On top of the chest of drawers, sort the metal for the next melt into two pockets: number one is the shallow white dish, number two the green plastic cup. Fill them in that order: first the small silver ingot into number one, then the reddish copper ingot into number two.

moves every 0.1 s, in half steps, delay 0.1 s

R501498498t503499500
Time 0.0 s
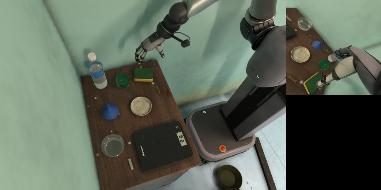C560 R506652381500600500404500470080t513490603i518589604m503590605r489590602e592577410

Rt516489495
Rt516486493
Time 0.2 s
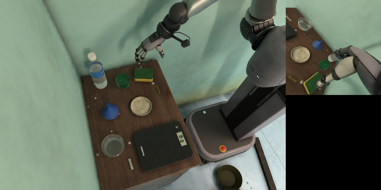C560 R506652381500600500404500470080t514489603i518589604m503590605r489590602e592577410

Rt516488493
Rt515493494
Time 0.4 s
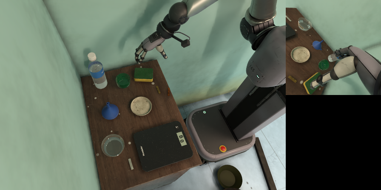C560 R506652381500600500405500470080t526480599i518589604m503590605r489590602e592577410

Rt514497496
Rt513499496
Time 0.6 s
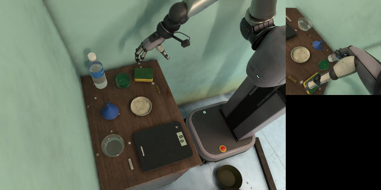C560 R506652381500600500405500470080t535478597i518589604m503590605r489590602e592577410

Rt515497493
Rt515495491
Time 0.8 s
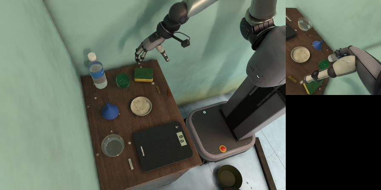C560 R506652381500600500405500470080t543481596i518589604m503590605r489590602e592577410

Rt515497491
Rt515498490
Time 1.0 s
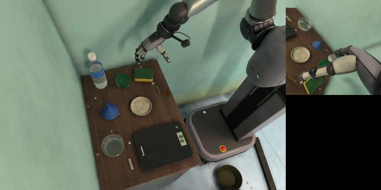C560 R506652381500600500405500470080t553481592i518589604m503590605r489590602e592577410

Rt514498489
Rt514498488
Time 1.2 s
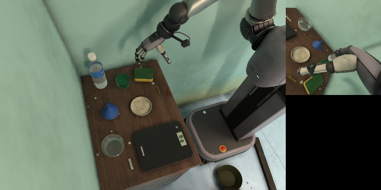C560 R506652381500600500405500470080t562483587i518589604m503590605r489590602e592577410

Rt513499487
Rt513501487
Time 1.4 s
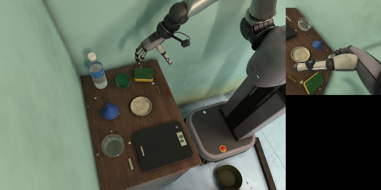C560 R506652381500600500405500470080t569482582i518589604m503590605r489590602e592577410

Rt512501487
Rt510503488
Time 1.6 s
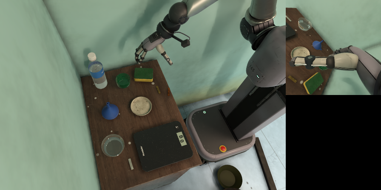C560 R506652381500600500405500470080t579485574i518589604m503590605r489590602e592577410

Rt510502486
R502498497t509502484
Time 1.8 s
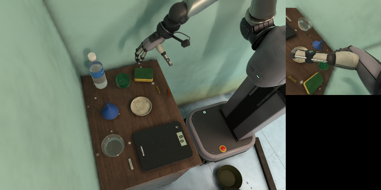C560 R506652381500600500405500470080t586488567i518589604m503590605r489590602e592577410

Rt508504486
Rt507503486
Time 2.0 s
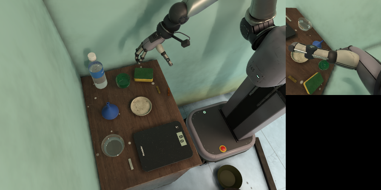C560 R506652381500600500405500470080t592491559i518589604m503590605r489590602e592577410

Rt505504489
Rt505504489
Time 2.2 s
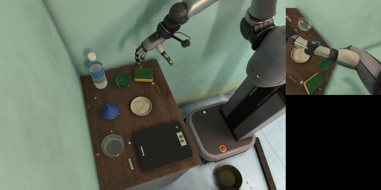C560 R506652381500600500405500470080t595492552i518589604m503590605r489590602e592577410

Rt505505487
Rt504504489
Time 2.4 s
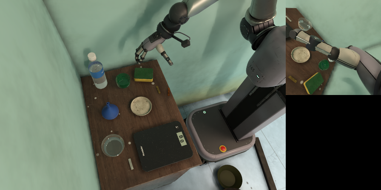C560 R506652381500600500405500470080t598495546i518589604m503590605r489590602e592577410

R501502496t503505486
R498508489503498499500t502501488
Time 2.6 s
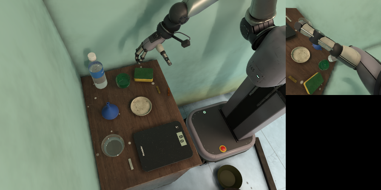C560 R506652381500600500405500470073t602503539i518589604m503590605r489590602e592577410

R496518478507494497500e480508491
R492530463512490496500e468514487
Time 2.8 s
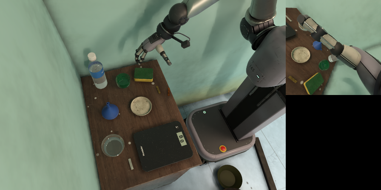C560 R506653380500600501405500470071t603505531i518589604m503590605r489590602e592577409

R489542449515486496500e457520482
R486554432517484497500e447528475
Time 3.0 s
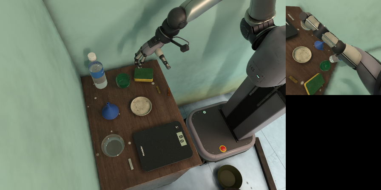C560 R505655379501600503405502468070t604507530i518589604m503590605r489590602e590578408

R485564419516480499500e438536469
R486574405514478500500e431546467
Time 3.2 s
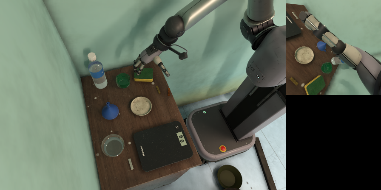C560 R504659374502600508407505464071t603506530i518589604m503590605r489590602e586580406

R488580392513478502500e426556463
R491586379509478504500e423566461
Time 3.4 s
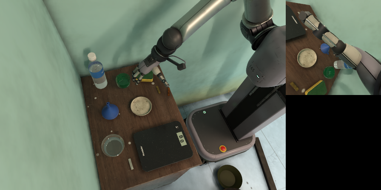C560 R502666365502599514410508457071t603505529i518589604m503590605r489590602e580583404

R494588369504478505500e424574459
R497586361497478508500e426582459
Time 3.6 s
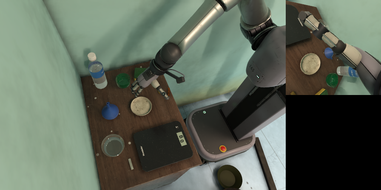C560 R502671358501599516412508454071t603505529i518589604m503590605r489590602e574588400

R501584355489480509500e430590461
R504578354480484511500e436596463
